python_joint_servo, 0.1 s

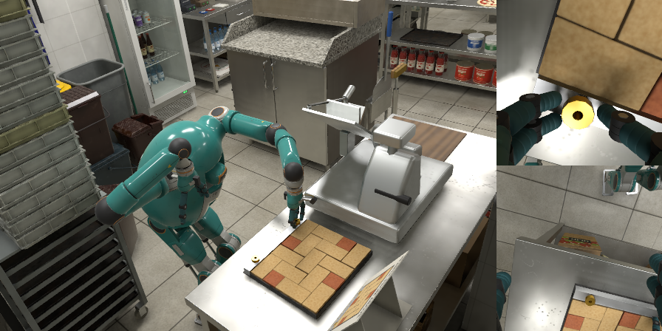R joints 134 117 -65 128 131 -115 -40, 271 -359 262, 0 0 -100, 0 100 0, 126, tips 0 -75 146, 12 74 147, -12 74 147. L joints 119 14 -73 52 -88 92 -27, 549 -112 51, -1 0 -100, -1 -100 0, 33, tips 0 26 145, 12 -24 147, -12 -24 146. Torso joints 402. Base. Camera 1007 -1303 1190, -39 73 -56, 91 40 -12
right.servo_j([2.341, 2.051, -1.142, 2.232, 2.290, -2.010, -0.699])
right.gripper.move(0.126)
right.move_thumb(0.000, -0.075, 0.146)
right.move_index(0.012, 0.074, 0.147)
right.move_middle(-0.012, 0.074, 0.147)
left.servo_j([2.072, 0.241, -1.276, 0.906, -1.543, 1.614, -0.476])
left.gripper.move(0.033)
left.move_thumb(0.000, 0.026, 0.145)
left.move_index(0.012, -0.024, 0.147)
left.move_middle(-0.012, -0.024, 0.146)
torso.move(0.402)
base.move(0.000, 0.000, 0.000)

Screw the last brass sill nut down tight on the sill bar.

left.servo_j([2.074, 0.242, -1.280, 0.903, -1.539, 1.608, 0.008])
left.move_index(0.012, -0.025, 0.147)
